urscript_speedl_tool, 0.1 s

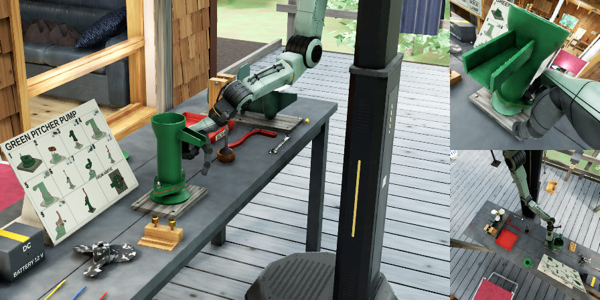R -96 887 1994, -7 97 -23, -96 0 27, 46, tips 19 12 147, 19 100 148, 8 53 89, -13 48 79. Base. Camera 1761, 0 38 92, 100 -1 0

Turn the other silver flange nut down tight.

speedl(in_tool([-0.033, -0.008, -0.009, 0.02, -0.02, 0.05]), a=5)
rq_move(155)
set_thumb([0.000, 0.000, 0.000])
set_index([0.000, 0.000, 0.000])
set_middle([0.000, 0.000, 0.000])
set_ring([0.000, 0.000, 0.000])
set_base([0.000, 0.000, 0.00])
